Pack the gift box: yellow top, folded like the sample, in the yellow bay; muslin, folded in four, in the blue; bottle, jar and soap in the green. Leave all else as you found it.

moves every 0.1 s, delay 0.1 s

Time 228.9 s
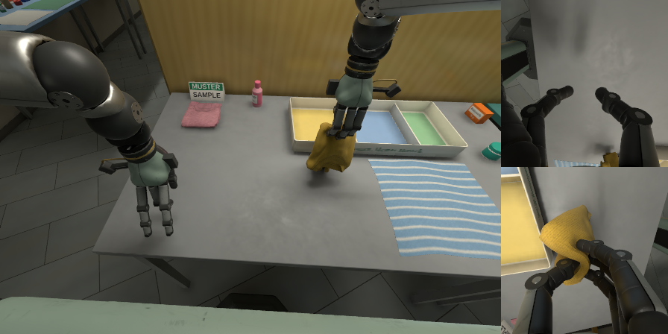C552 R560592356500599486494486401007t500486645i523498645m500511647r477500645e591500299 L452609317507600499498501600030t500525645i523398629m500477646r477397629e382512291 E503552

R511501518502500500500
R508501520
R504501520502500500500
R502501521503500500500
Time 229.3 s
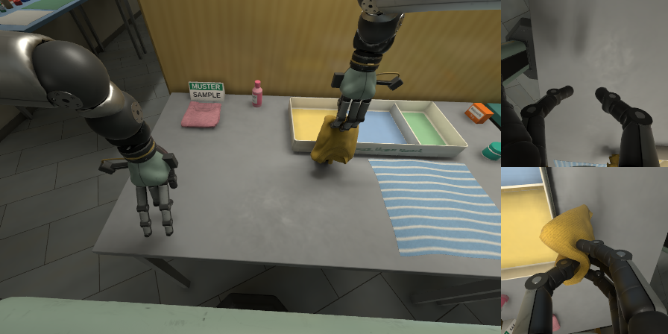C552 R564593365500599488494488401007t500486645i523498645m500511647r477500645e586503302 L452608317507600499498501600030t500525645i523398629m500477646r477397629e382512291 E503552

R501502521503500500500
R501502520503500500500
R501503519
R501503518502500500500
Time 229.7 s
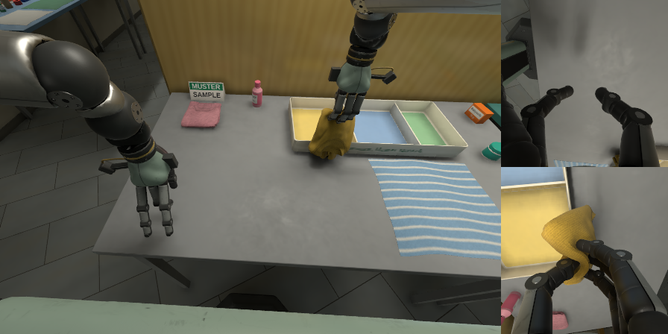C552 R564594375499600491494491401007t500486645i523498645m500511647r477500645e580506306 L452608317507600499498501600030t500525645i523398629m500477646r477397629e382512291 E503552

R501504517503500500500
R502505515504500500500e494514509
R502506514504500500500e494515509
R502506513504500500500 L501499499
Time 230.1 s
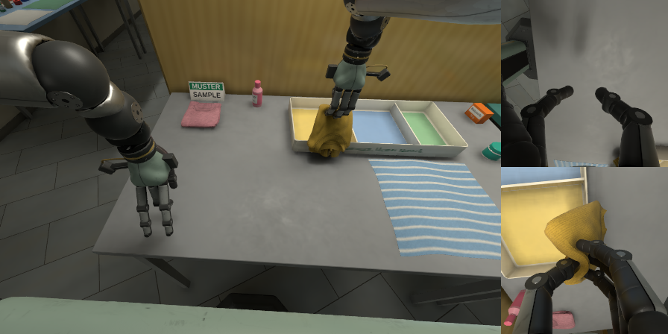C552 R565596382500600496494496400007t500486645i523498645m500511647r477500645e577511310 L452608317507600499498501600030t500525645i523398629m500477646r477397629e382512291 E503552

R501506512504500500500
R500506512504500500500
R500506511504500500500e496514508
R501506510504500500500e497514508
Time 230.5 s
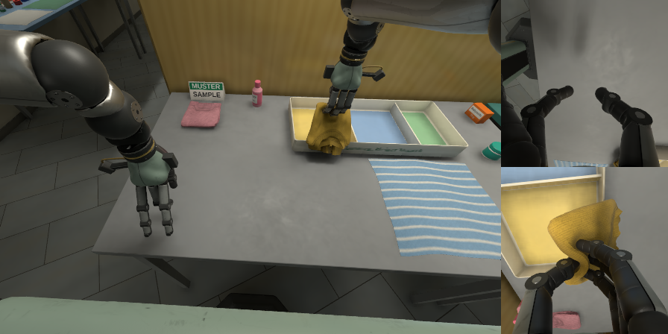C552 R565599388500600501495501400007t500486645i523498645m500511647r477500645e576515312 L452608317507600499498501600030t500525645i523398629m500477646r477397629e382512291 E503552

R502507510504500500500
R501506509504500500500
R501506509504500500500
R501505508503500500500
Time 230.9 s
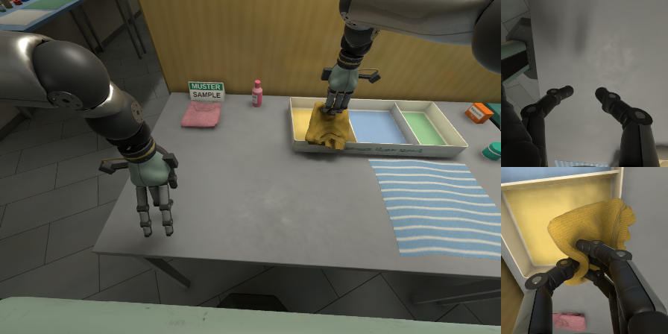C552 R565602393500600506495506400007t500486645i523498645m500511647r477500645e576519313 L452608317507600499498501600030t500525645i523398629m500477646r477397629e382512291 E503552

R501503505
hold
hold
hold
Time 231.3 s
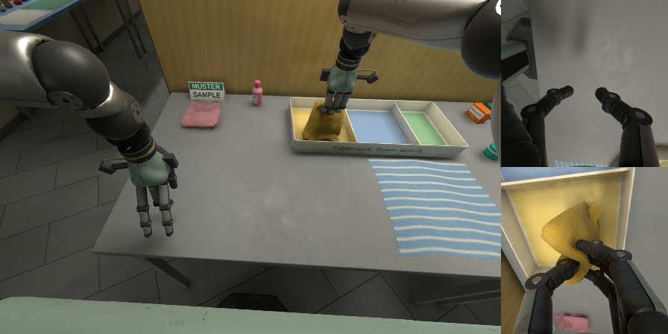C552 R565603395500600507495507400007t500486645i523498644m500511647r477500645e575520314 L452608316507600499498501600030t500525645i523398629m500477646r477397629e382512291 E503552

hold
hold
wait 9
R500501500501500500500
R500503503
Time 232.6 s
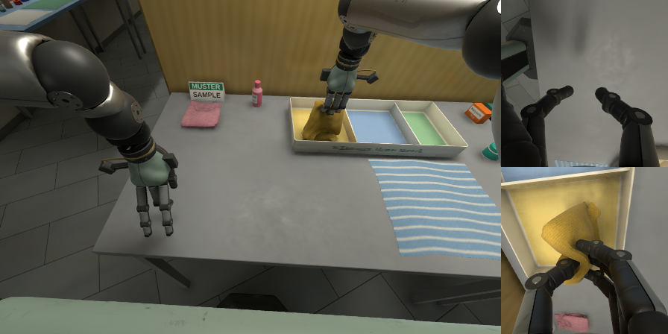C552 R565604395500600508495508400007t500486645i523498644m500511647r477500645e575520314 L452608317507600499498501600030t500525645i523398629m500477646r477397629e382512291 E503552

R500504504502500500500e495511505
R500504504e496513505
R501504505502501500500e494512505
R500505505502500500500e494511504
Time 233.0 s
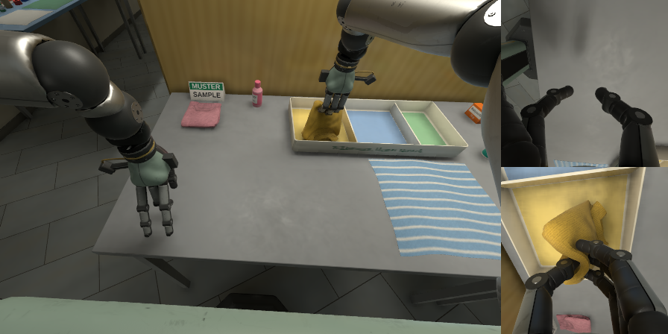C552 R565606398500600510494510401007t500486645i523498644m500511647r477500645e574524315 L452608317507600499498501600030t500525645i523398629m500477646r477397629e382512291 E503552

R500505505503500500500e496510504
R501506506e494510504
R501507507503500500500e491510505
R500507508503500500500
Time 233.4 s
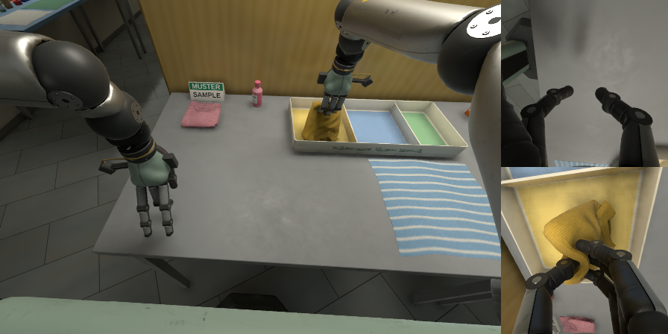C552 R565609401500599513494513401007t500486645i523498644m500511647r477500645e573527317 L452609317507600499498501600030t500525645i523398629m500477646r477397629e382512291 E503552

R500508508503500500500
R500508508503500500500
R501509508504500500500e493516504
R501510508504500500500
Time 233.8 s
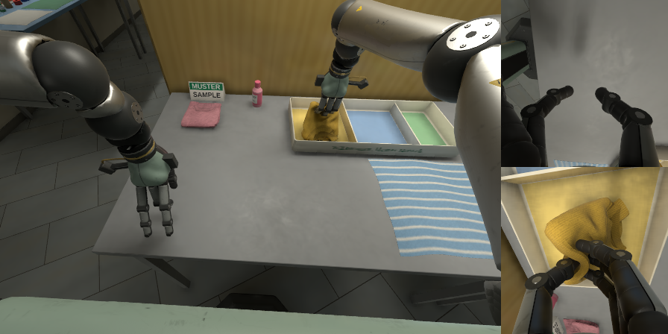C552 R565613406500599517494517402007t500486645i523498644m500511647r477500645e571532318 L452608317507600499498501600030t500525645i523398629m500477646r477397629e382512291 E503552

R501510507504500500500
R500510507504500500500
R501510506504500500500
R500510506504500500500
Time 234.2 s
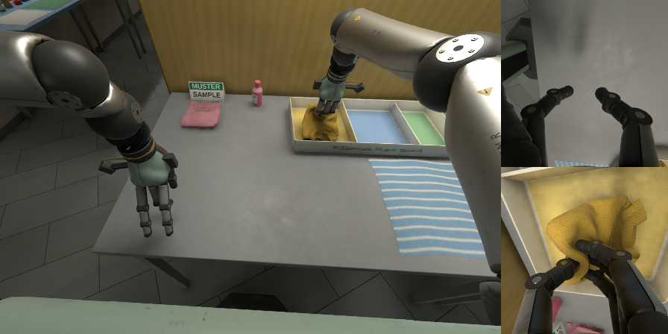C552 R565617410500598522495522403007t500486645i523498644m500511647r477500645e572536318 L452608316507600499498501600030t500525645i523398629m500477646r477397629e382512291 E503552

R501509506504500500500
R501509506503500500500
R501509504503500500500
R500509503503500500500
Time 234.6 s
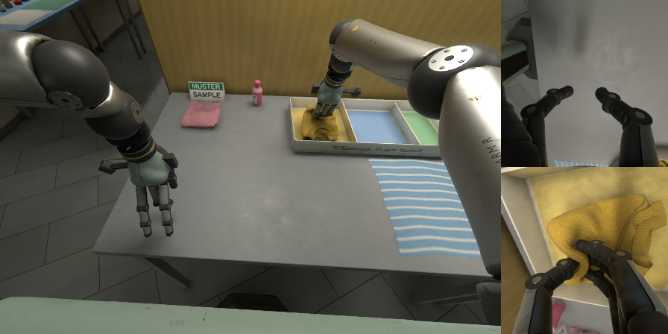C552 R566622413500596527495527404007t500486645i523498644m500511647r477500645e572539319 L452608316507600499498501600030t500525645i523398629m500477646r477397629e382512290 E503552

R501508503
R501508502
R500507502501500500500
R500506501m500484494
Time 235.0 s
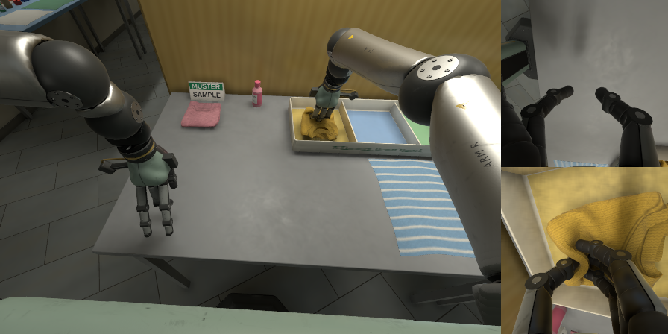C552 R566625415500596528494528404006t500486645i523498644m500511647r477500645e570542320 L452608317507600499498501600030t500525645i523398629m500477646r477397629e382512291 E503552

R501507500501500500500
R501507500
R501505499501500500500
hold
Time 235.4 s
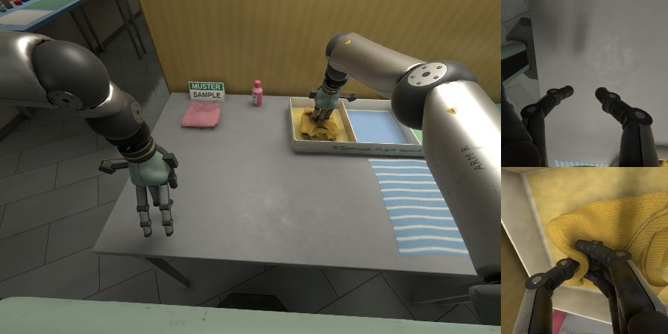C552 R566627416501596529494529405006t500486645i523497644m500511647r477500644e569544320 L452608317507600499498501600030t500525645i523398629m500477646r477397629e382512291 E503552

hold
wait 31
Rt500523488i500494497m500485494r500493496
R501502499t500511494i500506501m500495498r500504500
R501501499t500493499i500523503m500511500r500515502
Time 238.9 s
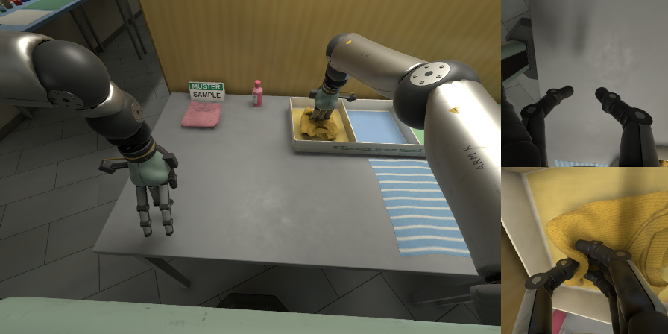C552 R566627417501596529494529405007t500486645i523499644m500511647r477501644e569544320 L452608317507600499498501600030t500525645i523398629m500477646r477397629e382512291 E503552

R500501499501500500500t500482500i500528502m500516500r500528502
Rt500480501i500525502m500519500r500527502
R501500497501499500500t500483501i500525501m500519501r500525501
Rt500493500i500522500m500516500r500521500
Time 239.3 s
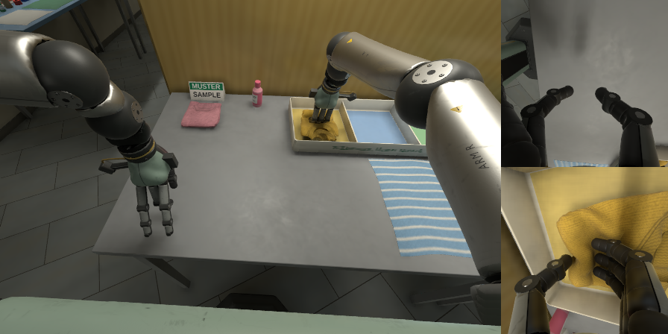C552 R566626417500595531495531405039t500469645i523523646m500526646r477524645e571543319 L452608317507600499498501600030t500525645i523398629m500477646r477397629e382512291 E503552

R501502497t500498500i500519500m500513500r500518500
R500502497501500500500t500501500i500514500r500514500
Rr500510501
R501503497i500507501m500502501
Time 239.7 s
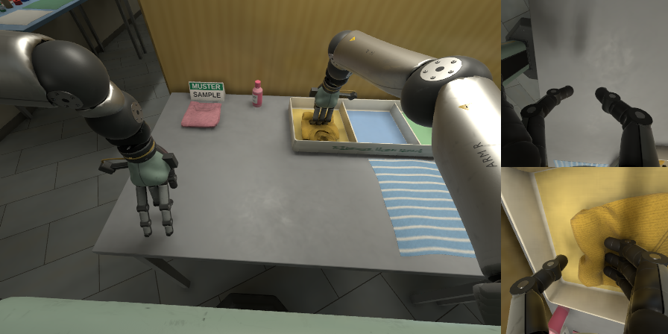C552 R566625417500595532495532405051t500467645i523536645m500537645r477536645e572542319 L452608317507600499498501600030t500525645i523398629m500477646r477397629e382512291 E503552

R501502497i500505502r500505502
R500502497501500500500i500504502m500499501r500504502
Ri500502502m500498501r500502502
R501502497i500501502m500497501r500501502
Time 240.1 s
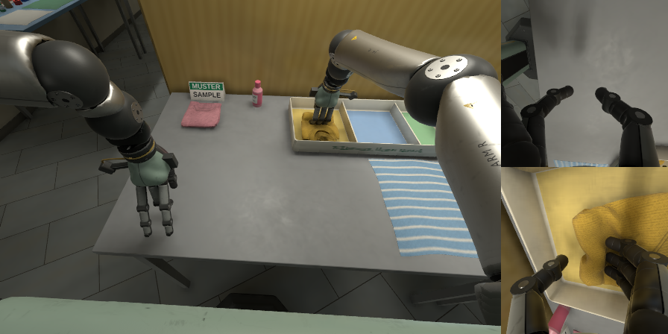C552 R566625417500594533495533406050t500468645i523536646m500536646r477535646e573542319 L452608317507600499498501600030t500525645i523398629m500477646r477397629e382512291 E503552

R501502497501500500500i500501501m500496501
R501502498i500501501m500496501r500501501
Ri500500501m500496501r500501501
R501502499i500500501m500496500r500500501
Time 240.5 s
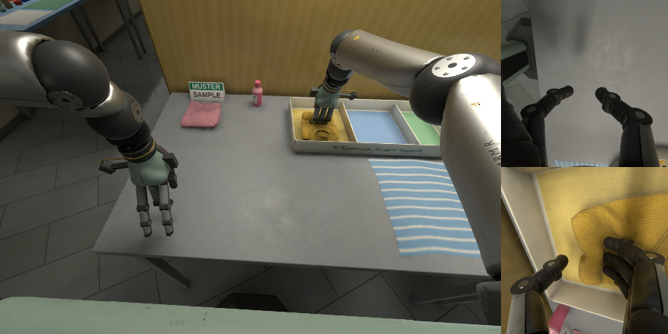C552 R566625417500594533495533406048t500468645i523534647m500533648r477534647e574541319 L452608317507600499498501600030t500525645i523398629m500477646r477397629e382512291 E503552

Ri500499500m500496499
Rm500496499r500499500
Ri500499500m500496499
Ri500499500
Rr500499500
Ri500499500
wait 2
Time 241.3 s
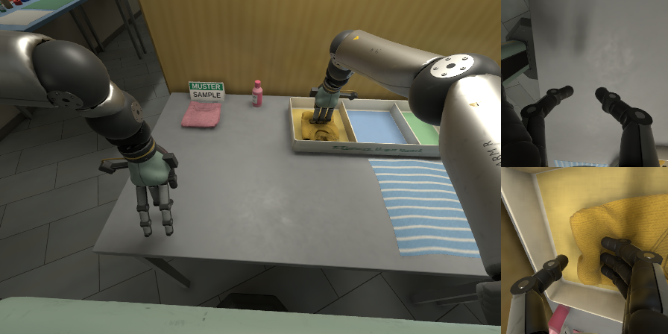C552 R566625417500594533495533406044t500468645i523531647m500529647r477530646e574541319 L452608317507600499498501600030t500525645i523398629m500477646r477397629e382512291 E503552

Rr500500499
hold
R500498498m500499500
R500494497501500500500
R501491497
R501488496
R500486496501501500500m500501500
